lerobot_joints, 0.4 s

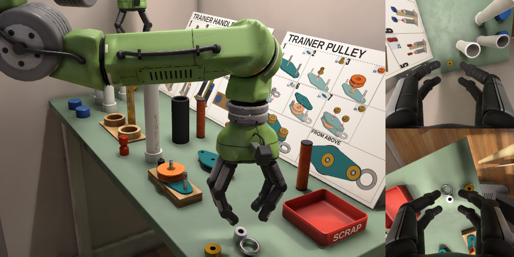R joints 4 -8 36 65 136 113 -46, 473 -253 73, 0 -11 -99, -100 -7 1, 33, tips 18 -24 146, 18 24 146, -18 24 147, -18 -24 146. L joints 64 4 39 67 123 146 70, 286 592 193, 1 -4 -100, -98 -20 0, 36, tips 18 26 147, 18 -26 147, -18 -26 147, -18 26 147. Torso joints 814. Base. Camera 325 -807 455, 10 92 -39, 99 -11 0
{"right_j1.pos": 4.2, "right_j2.pos": -8.5, "right_j3.pos": 36.4, "right_j4.pos": 65.4, "right_j5.pos": 136.4, "right_j6.pos": 113.5, "right_j7.pos": -45.9, "right_grip.pos": 26, "right_thumb_x.pos": 18.1, "right_thumb_y.pos": -24.3, "right_thumb_z.pos": 146.2, "right_index_x.pos": 18.4, "right_index_y.pos": 24.2, "right_index_z.pos": 146.4, "right_middle_x.pos": -18.4, "right_middle_y.pos": 24.2, "right_middle_z.pos": 146.6, "right_ring_x.pos": -18.4, "right_ring_y.pos": -24.0, "right_ring_z.pos": 146.4, "left_j1.pos": 63.5, "left_j2.pos": 4.0, "left_j3.pos": 39.2, "left_j4.pos": 67.0, "left_j5.pos": 122.8, "left_j6.pos": 146.5, "left_j7.pos": 69.9, "left_grip.pos": 28, "left_thumb_x.pos": 18.4, "left_thumb_y.pos": 25.9, "left_thumb_z.pos": 146.9, "left_index_x.pos": 18.4, "left_index_y.pos": -25.9, "left_index_z.pos": 146.6, "left_middle_x.pos": -18.4, "left_middle_y.pos": -26.3, "left_middle_z.pos": 146.9, "left_ring_x.pos": -18.4, "left_ring_y.pos": 26.1, "left_ring_z.pos": 146.8, "t1.pos": 813.9, "forward.pos": 0.0, "left.pos": 0.0, "turn_left.pos": 0.0}

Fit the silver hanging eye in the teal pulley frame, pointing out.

{"right_j1.pos": 4.8, "right_j2.pos": -9.2, "right_j3.pos": 36.8, "right_j4.pos": 65.3, "right_j5.pos": 138.1, "right_j6.pos": 110.8, "right_j7.pos": -56.1, "right_grip.pos": 26, "right_thumb_x.pos": 18.1, "right_thumb_y.pos": -24.3, "right_thumb_z.pos": 146.2, "right_index_x.pos": 18.4, "right_index_y.pos": 24.3, "right_index_z.pos": 146.4, "right_middle_x.pos": -18.4, "right_middle_y.pos": 23.8, "right_middle_z.pos": 146.5, "right_ring_x.pos": -18.4, "right_ring_y.pos": -23.9, "right_ring_z.pos": 146.4, "left_j1.pos": 63.5, "left_j2.pos": 4.0, "left_j3.pos": 39.1, "left_j4.pos": 67.0, "left_j5.pos": 122.8, "left_j6.pos": 146.5, "left_j7.pos": 69.9, "left_grip.pos": 29, "left_thumb_x.pos": 18.4, "left_thumb_y.pos": 25.8, "left_thumb_z.pos": 147.1, "left_index_x.pos": 18.4, "left_index_y.pos": -26.2, "left_index_z.pos": 146.7, "left_middle_x.pos": -18.4, "left_middle_y.pos": -26.2, "left_middle_z.pos": 147.0, "left_ring_x.pos": -18.4, "left_ring_y.pos": 26.1, "left_ring_z.pos": 146.8, "t1.pos": 813.9, "forward.pos": -0.1, "left.pos": -0.2, "turn_left.pos": 0.0}
